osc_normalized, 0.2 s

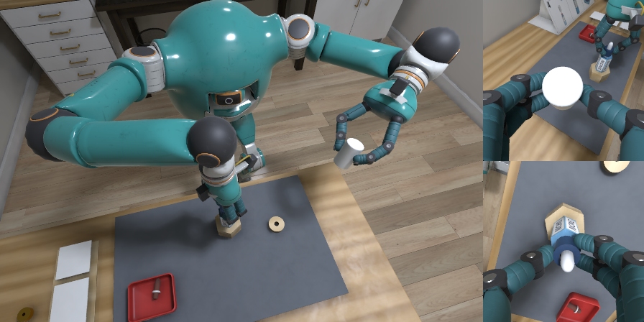R 520 -151 972, 0 0 -100, 94 34 0, 18, tips 0 -17 145, 12 18 147, -12 18 146. L 551 102 1096, 35 -79 -51, -92 -40 0, 25, tips 0 22 145, 12 -20 146, -12 -21 146. Base. Camera 744 -187 1496, -52 18 -84, 35 94 -1

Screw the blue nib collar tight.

[0.000, 0.007, -0.003, 0.000, 0.002, -0.658, 0.97, 0.000, 0.009, -0.005, 0.000, -0.011, -0.003, 0.000, -0.008, -0.003, 0.000, 0.000, 0.000, 0.000, 0.000, 0.000, 0.84, 0.000, 0.000, 0.000, 0.000, 0.000, 0.000, 0.000, 0.000, 0.000, 0.000, 0.000, 0.000]
